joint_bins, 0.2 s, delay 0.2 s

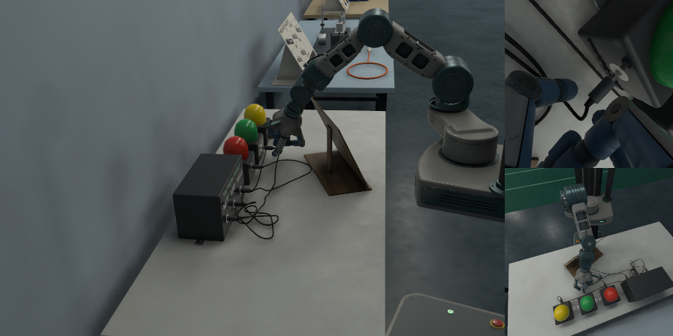R joints 58 -74 48 92 16 15 75, 689 -75 51, 47 -14 -87, 33 -89 32, 28, tips 0 -29 158, -24 0 99, 0 18 157, -21 0 125. Torso joints 589. Base. Camera -118 1488 833, 45 -78 -44, -88 -48 -6

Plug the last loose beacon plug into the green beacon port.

128 128 128 128 128 128 128 0 128 137 125 128 128 128 128 123 126 128 128 128 128 128 128 128
